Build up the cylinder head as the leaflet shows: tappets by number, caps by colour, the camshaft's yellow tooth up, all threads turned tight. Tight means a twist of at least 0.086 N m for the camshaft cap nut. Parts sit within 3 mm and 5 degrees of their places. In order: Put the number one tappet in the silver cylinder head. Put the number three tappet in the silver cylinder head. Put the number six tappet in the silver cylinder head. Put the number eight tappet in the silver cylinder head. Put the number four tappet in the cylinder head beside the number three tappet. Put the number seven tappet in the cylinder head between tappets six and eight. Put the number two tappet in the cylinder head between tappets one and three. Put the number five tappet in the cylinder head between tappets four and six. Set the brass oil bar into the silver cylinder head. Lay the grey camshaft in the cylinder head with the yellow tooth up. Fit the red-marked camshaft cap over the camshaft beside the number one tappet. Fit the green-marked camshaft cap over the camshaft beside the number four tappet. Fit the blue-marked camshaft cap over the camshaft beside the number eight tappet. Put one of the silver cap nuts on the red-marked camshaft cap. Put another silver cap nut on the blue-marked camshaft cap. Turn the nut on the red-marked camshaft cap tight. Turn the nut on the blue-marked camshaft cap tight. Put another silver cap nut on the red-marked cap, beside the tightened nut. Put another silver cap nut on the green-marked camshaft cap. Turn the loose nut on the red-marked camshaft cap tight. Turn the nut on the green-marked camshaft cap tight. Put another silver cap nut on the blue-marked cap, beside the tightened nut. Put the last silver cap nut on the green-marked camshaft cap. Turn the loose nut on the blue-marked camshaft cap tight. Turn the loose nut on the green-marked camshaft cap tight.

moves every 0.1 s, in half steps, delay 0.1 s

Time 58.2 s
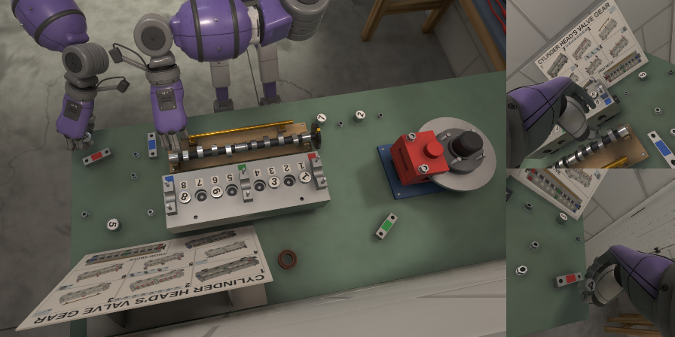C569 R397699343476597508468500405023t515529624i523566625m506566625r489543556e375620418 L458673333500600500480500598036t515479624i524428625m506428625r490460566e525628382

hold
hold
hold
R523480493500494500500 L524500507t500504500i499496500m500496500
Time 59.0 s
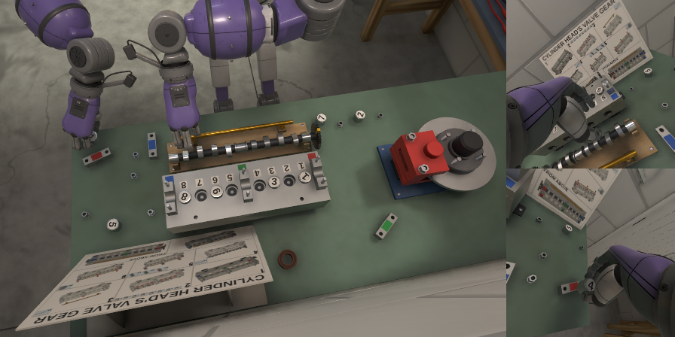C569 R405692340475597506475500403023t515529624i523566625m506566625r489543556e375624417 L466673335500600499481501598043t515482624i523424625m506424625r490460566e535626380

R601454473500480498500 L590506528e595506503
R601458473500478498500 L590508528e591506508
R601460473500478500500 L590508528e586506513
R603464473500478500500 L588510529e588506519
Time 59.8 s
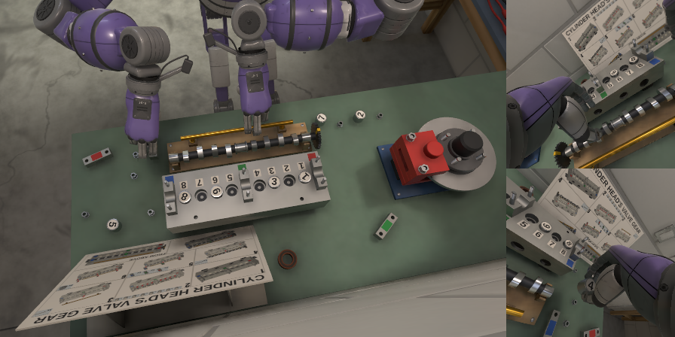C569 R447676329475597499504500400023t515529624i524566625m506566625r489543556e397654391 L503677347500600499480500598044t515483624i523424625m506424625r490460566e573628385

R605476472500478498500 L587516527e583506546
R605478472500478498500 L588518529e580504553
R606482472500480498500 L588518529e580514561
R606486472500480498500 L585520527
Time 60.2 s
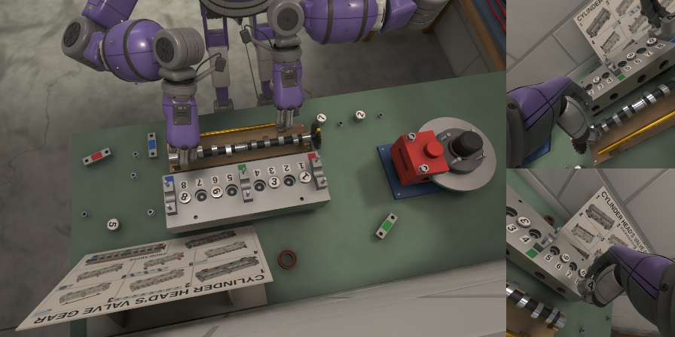C569 R469671323477597496520501402023t515529624i524566625m506566625r489543556e413656378 L521680353500600500480500598044t515483624i523424625m506424625r490460566e591630394

R608494471500478498500 L588526529
R608500471500478498500 L587530527
R605512472500480498500 L583534526
R599534473500478500500e567500486 L579542524
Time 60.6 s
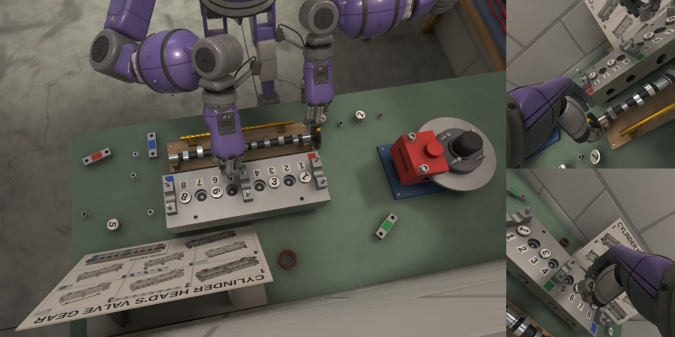C569 R491669317478597493534501406023t515529624i524566625m506566625r489543556e430655370 L539685359500600500481500598044t515483624i524424625m506424625r490460566e606633409

R585554478498478498500i499490497m500491497e550508496 L572550524
R556574484498482498500 L555560519
R527582492500488498500 L535560513
R507560496500492498500 L517542505
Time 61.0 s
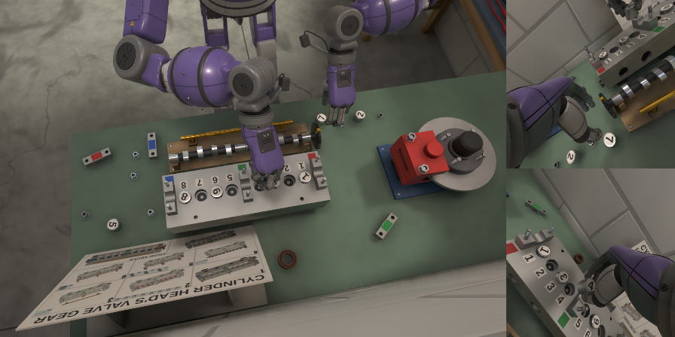C569 R508679312479597489547500412022t515529624i524566625m506566625r489543556e442656368 L554695363500600500481500598044t515483624i524424625m506424625r490460566e615635424

hold
R498502500
hold
hold
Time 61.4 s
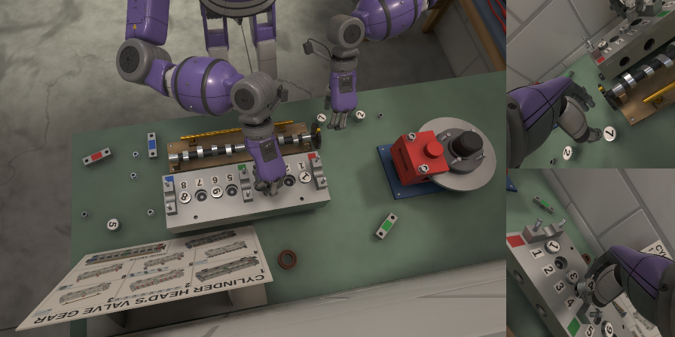C569 R509686312481597488551500414022t515529624i524566625m506566625r489543556e441659370 L556700364500600500481500598044t515483624i523424625m506424625r490460566e615637427

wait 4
R498502500
R496506499
R494508499
R496510501
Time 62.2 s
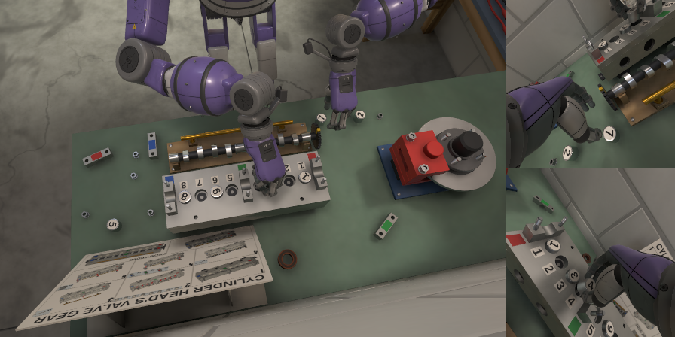C569 R509687312481597488550500414022t515529624i524566625m506566625r489543556e441660371 L556700364500600500480500598044t515483624i523424625m506424625r490460566e615637427

R498512500
R500512500
R500512500
R500512500
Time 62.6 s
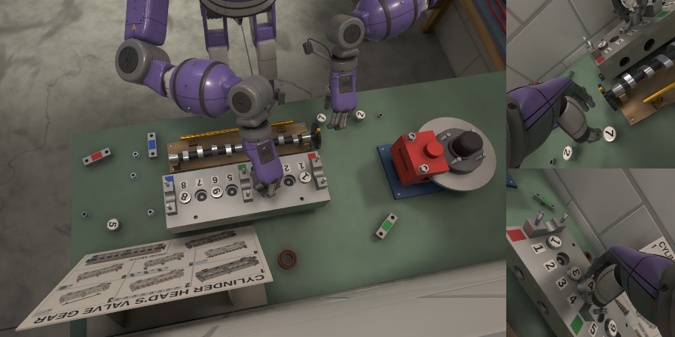C569 R508689312481597488550500414022t515529624i524566625m506566625r489543556e440661371 L556700364500600500480500598044t515483624i524424625m506424625r490460566e615637427

R500510500
hold
hold
R500502502t502514496i498493498m500494498
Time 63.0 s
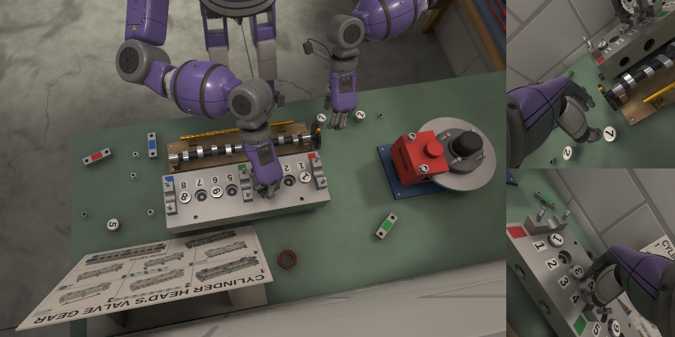C569 R508691312481597488550500414022t515529624i524566625m506566625r489543556e440662372 L556700364500600500480500598044t515483624i524424625m506424625r490460566e615637427

Rt500504499i500498499m500498499
Rt500499500i500501500m500501500
Rt500499500i500501500m500501500
Rt500498500i500502500m500502500
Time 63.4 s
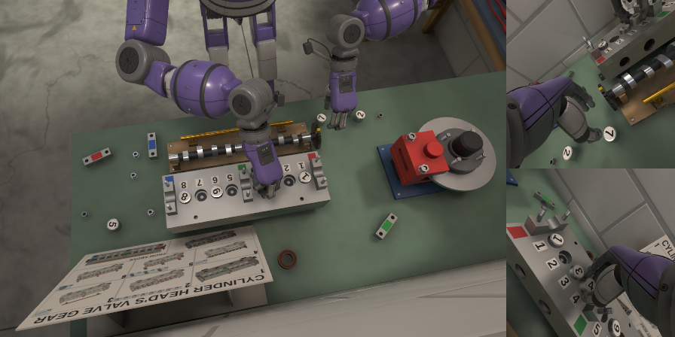C569 R508691312481597488550499414025t515528624i524567625m506567625r489543556e440662372 L556700364500600500480500598044t515483624i524424625m506424625r490460566e615637427

Rt500498500i500503500m500502500
Rt500495500i500506500m500505500r500499502 L500500498
Ri500506501m500503500r500499505
Ri500506501r500499505
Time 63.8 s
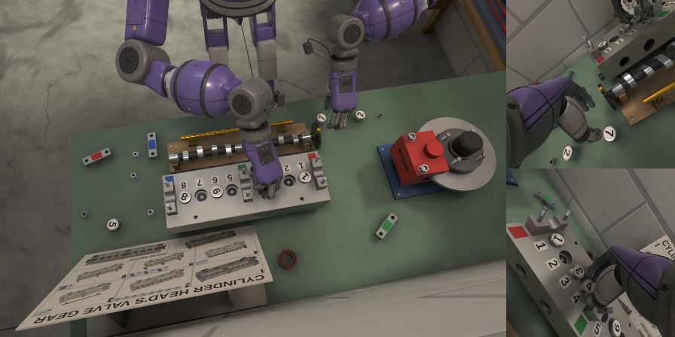C569 R508691312481597488550500414030t514525624i524569625m506571625r489543556e440662372 L556700364500600500480500598044t515483624i524424625m506424625r490460566e615637427

Ri500505501r501499505
R500494498r501499505
R500468498502502500500r500499504 L500500502500498500500
R493438495502504498500t501496500i500504500m500504500 L499498504500494500500
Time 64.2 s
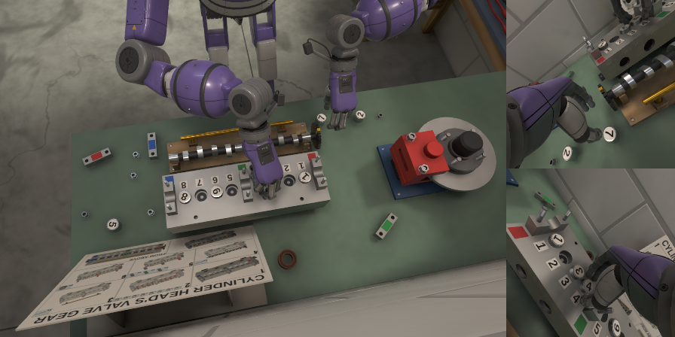C569 R508691312481597488551500414037t514522624i523575626m506572625r490541563e440662372 L556700364500600500480500598044t515483624i524424625m506424625r490460566e615637427

R474418493501506496500i500501500r500499501 L497498507500494500500
R450414488501508496500 L497500505500494500500
R426428481503510495500 L497500505500494500500
R409448476503510495500i500499500e439472500 L497500505500492500500
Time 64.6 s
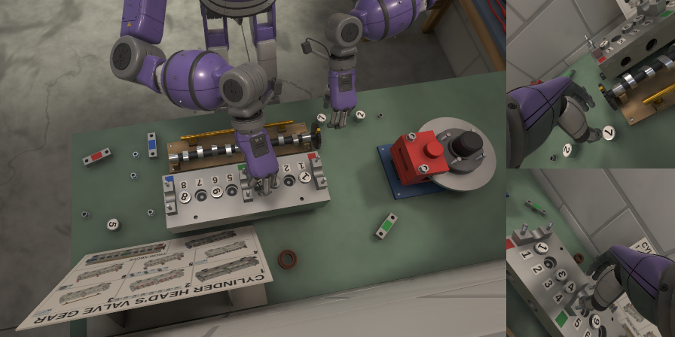C569 R504676311483598490547499412043t515518624i524577626m506576625r490540566e438656369 L555700365500600500477500597044t515483624i524424625m506424625r490460566e615638426

R399470476503508495500 L497500505500494500500e496498493
R392482473503508493500 L497500505500494500500e496496493
R394496473503508493500 L497500505500494500500
R392506471503510495500 L497500505500492500500
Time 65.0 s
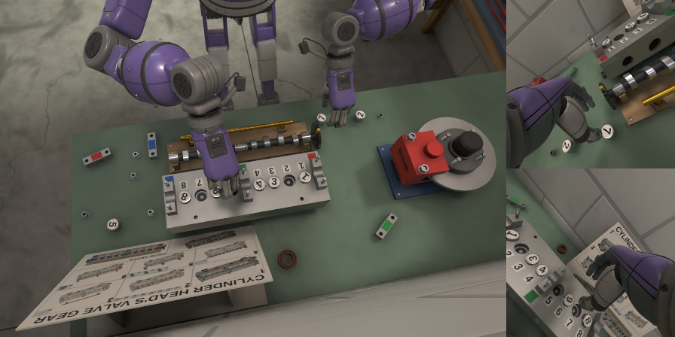C569 R484668306486599493541499409044t515518624i524576626m506576625r490540566e424652371 L555700366500600500472500596044t515483624i524424625m506424625r490460566e614638425

R394514473501510496500 L499500504500492500500
R395518475501510496500 L499500504500494500500
R397524475503510493500 L499500504500494500500
R397528475503510493500 L497500505500494500500
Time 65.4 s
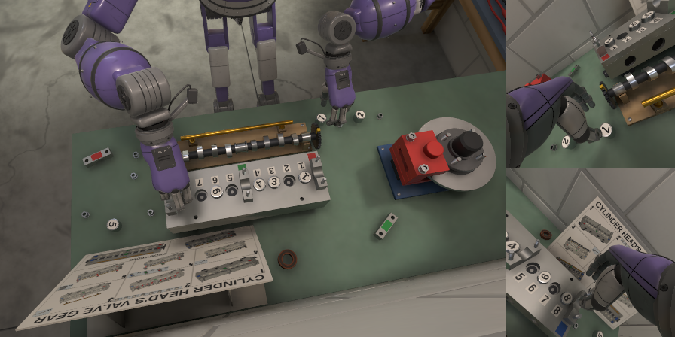C569 R462671301490599495535499406044t515518624i524576626m506576625r490540566e412652377 L555700367500600500467500594044t515483624i523424625m506424625r490460566e614638424

R397536475503508495500 L497500505500494500500
R399540474501508496500 L497500505500494500500
R405546475501510494500 L497500505500494500500
R407554476501510494500 L499500506502492500500
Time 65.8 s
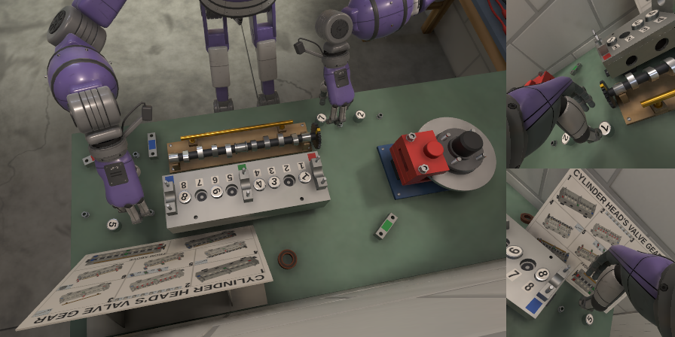C569 R441677295494600498529500404044t515518624i524576626m506576625r490540566e404652383 L554700368500600500463500593044t515483624i524424625m506424625r490460566e613639423

R412562478503510495500 L499500504502492500500
R423570481503508495500 L499500504500494500500
R440578486501508496500 L497500505500494500500
R461574490499508496500 L497500505500494500500
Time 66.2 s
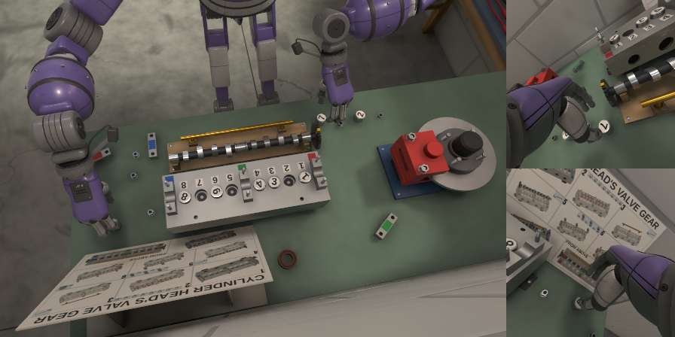C569 R423690291498600500523500403044t515518624i524576626m506576625r490540566e402653386 L554700369500600500458500591044t515483624i523424625m506424625r490460566e612640422

R481548496
hold
hold
hold
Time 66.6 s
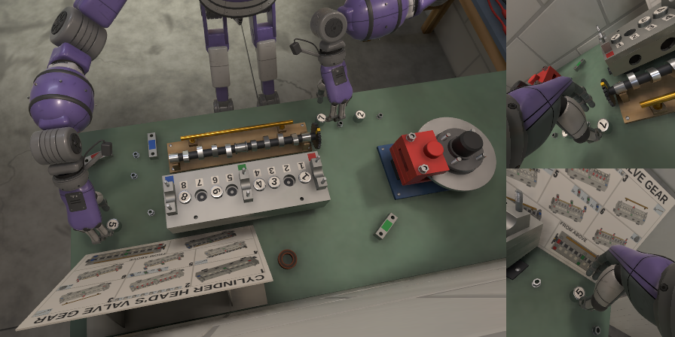C569 R418700290500600500519500402044t515518624i524576626m506576625r490540566e403656387 L553700369500600500456500590044t515483624i524424625m506424625r490460566e612641421

hold
L500506500
L500528502
L500550502
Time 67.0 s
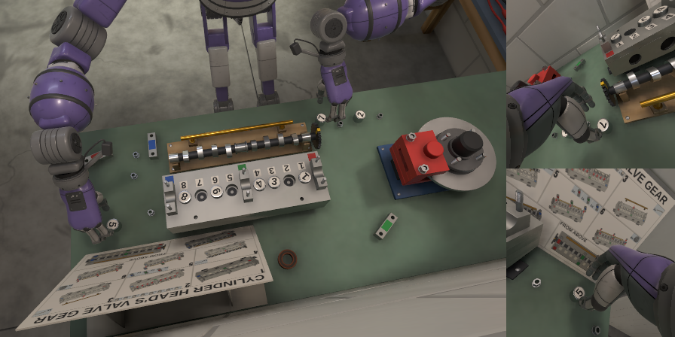C569 R418700290500600500519500402044t515518624i524576626m506576625r490540566e403656387 L553700369500600500456500590044t515483624i524424625m506424625r490460566e612641421

L500554502
L500546500e493516497
L500532500
L500518500
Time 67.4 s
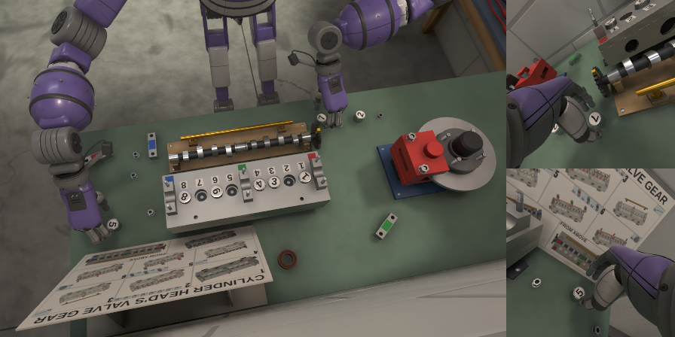C569 R418700290500600500519500402044t515518624i524576626m506576625r490540566e403656387 L553711369500600500456500590044t515483624i524424625m506424625r490460566e610645422

L500508500
hold
hold
Lt500497500i500503500m500503500
Lt500492500i500508500m500509500
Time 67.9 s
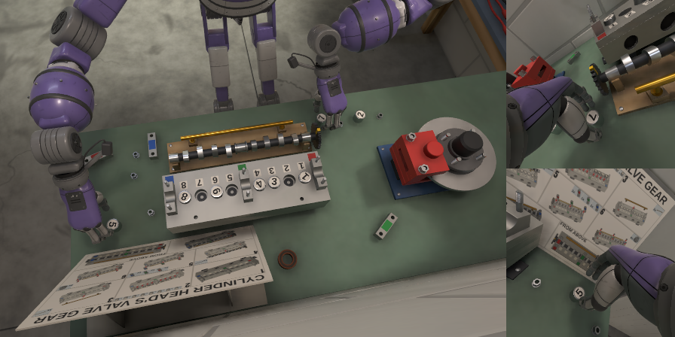C569 R418700290500600500519500402044t515518624i524576626m506576625r490540566e403656387 L553712369500600500456500590044t515483624i524424625m506424625r490460566e610646422

Lt500488500i500512500m500512500
Lt500489500i500511500m500508500
Lt500497500i500505500m500506500
Lt501498499i500502499m500502499
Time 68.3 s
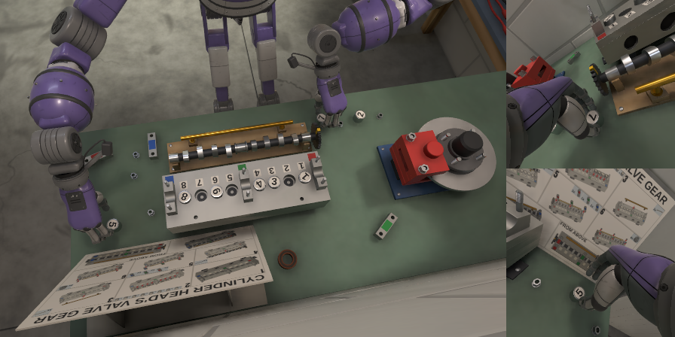C569 R418700290500600500519500402044t515518624i524576626m506576625r490540566e403656387 L553712369500600500456500590025t514474624i524434626m506434626r490460566e610646422

Lt502489497i499505498m500505497r500499498
Lt503480494i499509497m500508496r500500497
Lt502479494r500500497
Lt502479494i498511497m500510497r500500497
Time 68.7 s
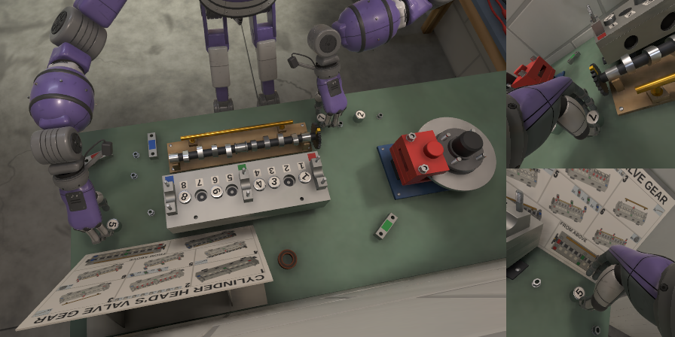C569 R418700290500600500519500402044t515518624i524576626m506576625r490540566e403656387 L553712369500600500456500590023t515473624i524435625m506436625r490460564e610646422

Lt502480494r500500497
Lr500500497
Lr500499497
L500494500
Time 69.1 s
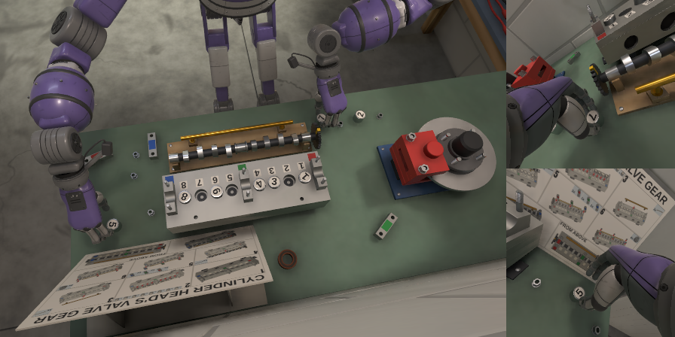C569 R418700290500600500519500402044t515518624i524576626m506576625r490540566e403656387 L553712369500600500456500590022t515472624i524435625m507436625r490460560e610646422

L498470498500502500500r500499498
L495440495500504500500
L481416486500508500500r500499498
L468408472500510500500e490460461
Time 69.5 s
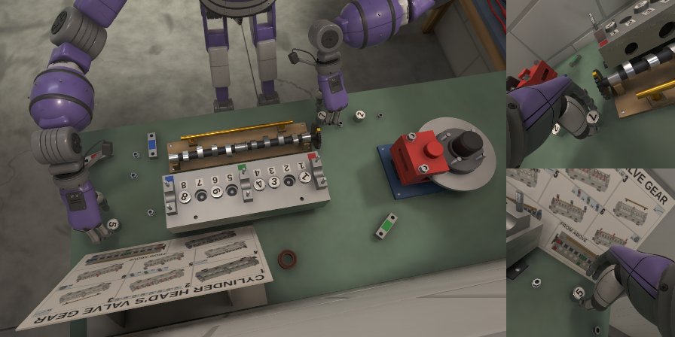C569 R418700290500600500519500402044t515518624i524576626m506576625r490540566e403656387 L553707369500600500457500590022t515472624i524435625m507436625r490458557e611644421

Re498494498 L451414459500510500500e474462442
L441422451500512500500e461466432
L431432445500512500500e450472429
L429444441500512500500e445476430
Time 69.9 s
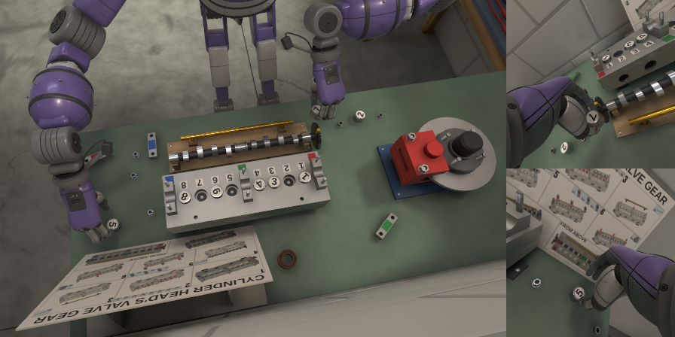C569 R418700290500600500519500402044t515518624i524576626m506576625r490540566e402655387 L544689362500600500464500593022t515472624i524435625m507436625r490458556e606636411

L423448436500512500500e437476431
L421458437500512500500e434480436
L419464435500512500500e428482439
L419468433498512500500e425484446
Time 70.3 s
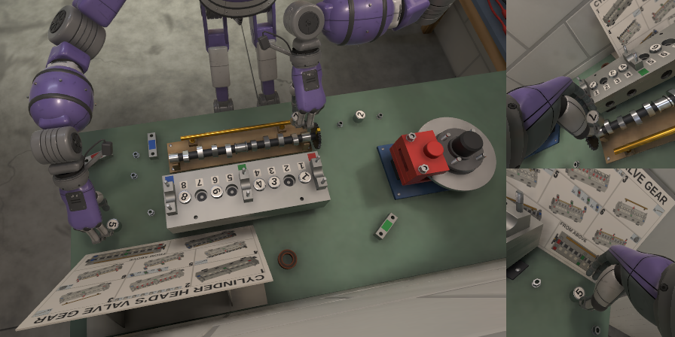C569 R418700290500600500519500402044t515518624i524576626m506576625r490540566e402656387 L528678349500600501472499596022t515472624i524435625m507436625r490458556e594631397

L419472433498512500500e425484452
L419476433498512500500e422486457
L416482432498512500500e417488462
L418488431498512500500e415490467
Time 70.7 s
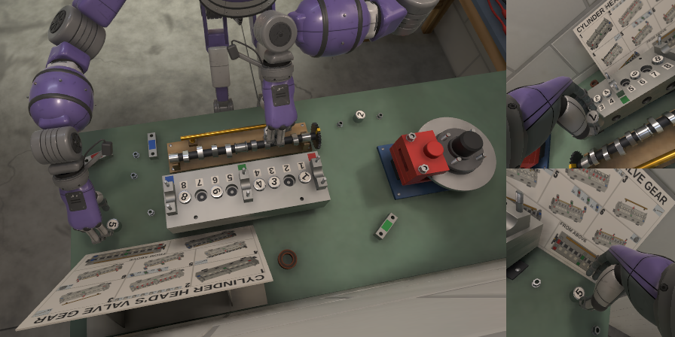C569 R418700290500600500519500402044t515518624i524576626m506576625r490540566e402656387 L511673335500600501480499598022t515472624i524435625m507436625r490458556e578628386

L418492431498512500500e413492473
L416500430498512500500e405498477
L416504430498512500500e403500484
L418516431498510500500e398506491
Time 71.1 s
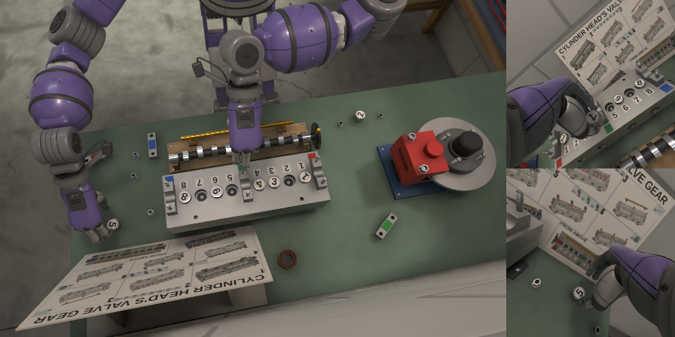C569 R418700290500600500519500402044t515518624i524576626m506576625r490540566e402655387 L494671321500600501489499599022t515472624i524435625m507436625r490458556e559626380

L421530433498512502500e391512496
L426544440498512500500e391512506
L450566457498510500500e417524511
L470574474496508501500e445534509
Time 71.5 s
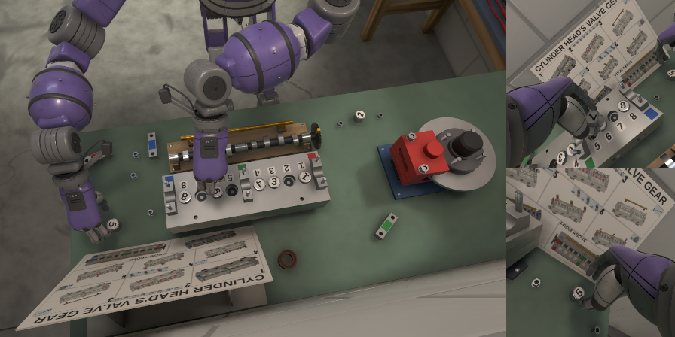C569 R418700290500600500519500402044t515518624i524576626m506576625r490540566e402656387 L478676308500600501497499600022t515472624i524435625m507436625r490458556e536628380

L491552488
L499524496
hold
hold
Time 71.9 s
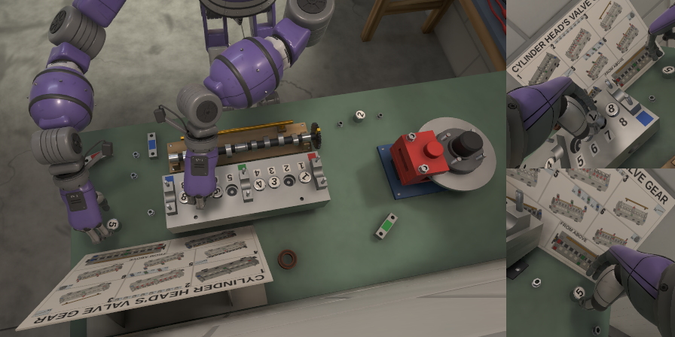C569 R418700290500600500519500402044t515518624i524576626m506576625r490540566e402656387 L474686305500600500501500600022t515472624i524435625m507436625r490458556e529632381

hold
hold
L502502500
hold
hold
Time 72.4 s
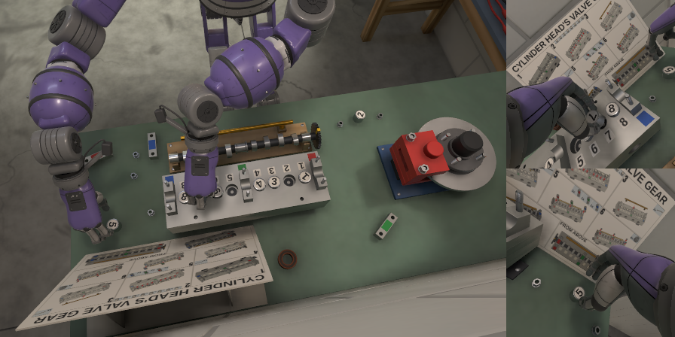C569 R418700290500600500519500402044t515518624i524576626m506576625r490540566e402656387 L474687305500600500501500600022t515472624i524435625m507436625r490458556e529632381

hold
L500502500
L500506500
L498510500
L500512500
L500512502
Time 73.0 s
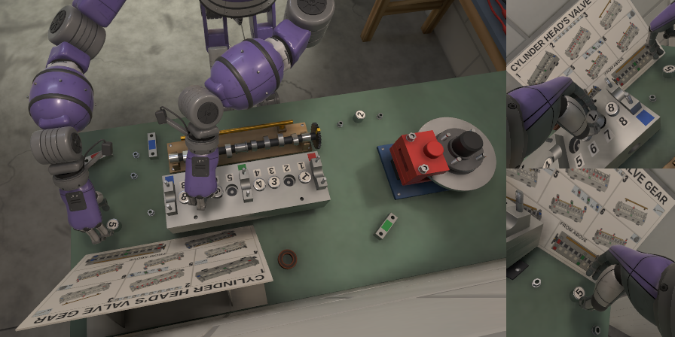C569 R418700290500600500519500402044t515518624i524576626m506576625r490540566e402656387 L474688305500600500501500600022t515472624i524435625m507436625r490458556e529633381

L500512500
L500512500
L500512500
L500510500
